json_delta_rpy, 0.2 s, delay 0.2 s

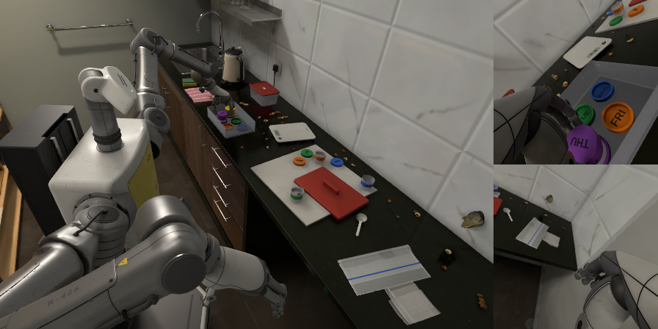R 402 -379 316, 0 0 -100, 100 0 0, 104, tips 9 -10 133, 25 112 135, 6 113 135, -11 113 131. L 299 791 54, -1 1 -100, -100 -9 1, 49, tips 13 -15 134, 26 -81 136, 6 -79 136, -11 -47 60. Base. Camera 389 -676 855, 3 79 -61, 100 0 4

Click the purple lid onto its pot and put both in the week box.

{"left": {"grip": 0.54, "thumb": {"thumb_x": -0.3, "thumb_y": 3.0, "thumb_z": 0.0}, "index": {"index_x": 0.2, "index_y": -3.4, "index_z": 0.1}, "middle": {"middle_x": 0.0, "middle_y": -3.3, "middle_z": 0.1}}}
